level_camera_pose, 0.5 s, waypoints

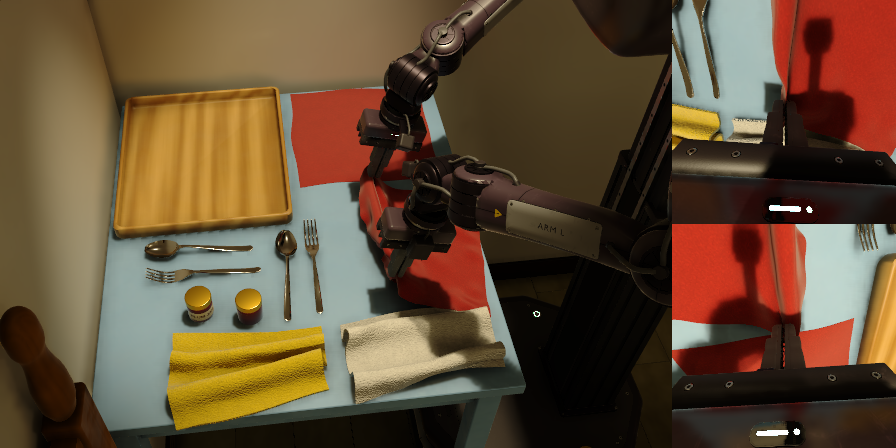R 73 977 989, -26 97 -3, -96 -26 -12, 2. L 100 978 759, -26 97 -3, 96 26 12, 2. Base. Camera 1039, 0 75 66, 100 0 0
R518744497474597497404474488002 L525744440474597497596526512002 B500500500

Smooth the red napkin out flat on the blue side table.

R517746497475597497404474488003 L524746440475597497596525512003
